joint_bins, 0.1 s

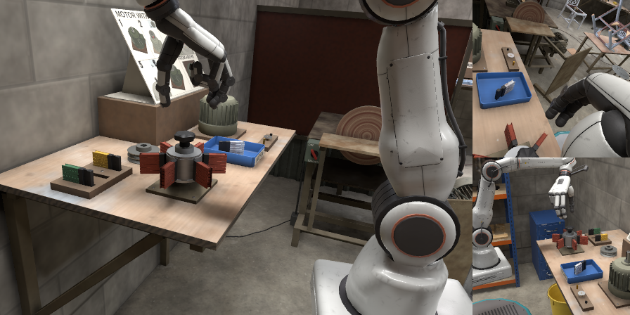R joints 9 10 83 -84 137 84, 497 -205 1022, 11 -14 -98, -82 -58 -1, 88, tips 21 12 177, 34 122 178, 9 120 178, -14 56 89, -30 55 80. Torso joints 323. Base. Camera 298 549 1185, 10 -93 -35, -99 -14 8

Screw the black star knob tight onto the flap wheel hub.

119 112 149 128 108 156 168 128 128 128 128 127 128 128 128 128 128 128 128 128 128 128 128 128 128 128
